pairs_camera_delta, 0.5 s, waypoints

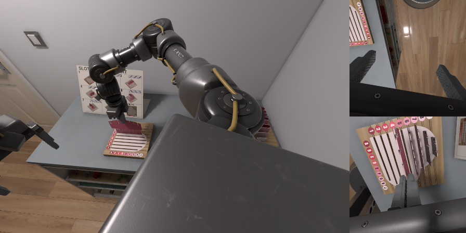R -258 20 728, 1 66 76, 9 -75 65, 1. L -344 115 346, 0 66 75, -41 69 -60, 110. Base. Head -66 49. Camera 730, 0 -66 -75

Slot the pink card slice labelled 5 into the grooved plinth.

R: position x=+1 y=+38 z=+45 rotation rx=+0.0 ry=+1.9 rz=-0.9 grip=-1 | L: position x=+0 y=+0 z=+0 | base forward=+0 left=+0 turn_left=+0.0
